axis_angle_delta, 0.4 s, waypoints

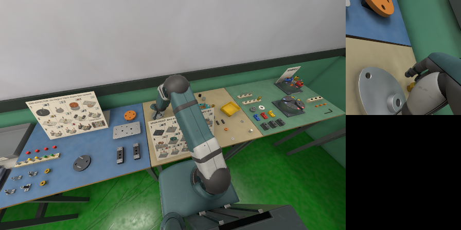R 648 164 41, 17 -22 -96, 82 58 1, 71, tips 15 -13 123, 16 104 124, 6 44 74. Base. Camera 13 158 818, 59 -12 -80, -20 -98 0

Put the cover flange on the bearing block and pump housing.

position: -0.1 -0.1 -2.5; rotation: -0.76 -0.38 0.53 0.7; gripper: 7.2; thumb: 0.1 0.1 0.0; index: 0.0 0.2 0.0; middle: 0.0 0.0 0.0
base: 0.0 0.0 0.0
